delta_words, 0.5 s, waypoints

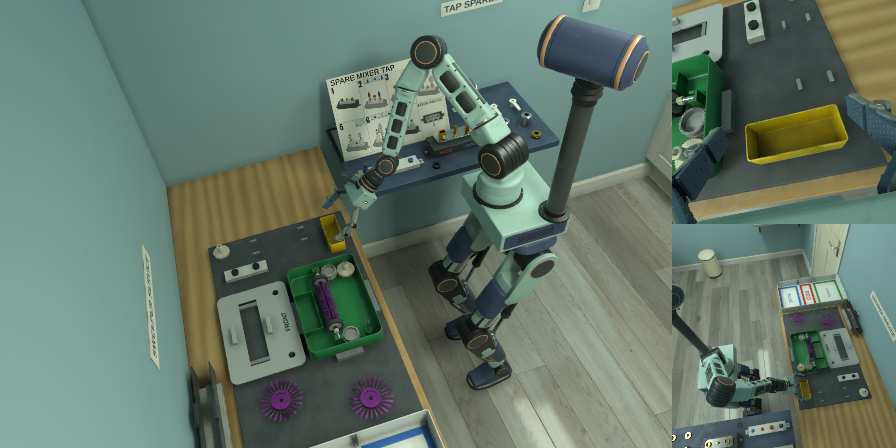R -160 1398 1250, -70 68 -21, -29 0 96, 138. Base. Camera 1490, -8 74 66, 99 10 0

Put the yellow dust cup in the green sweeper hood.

R left 1 down 6 away 4 cw 1 B500500500
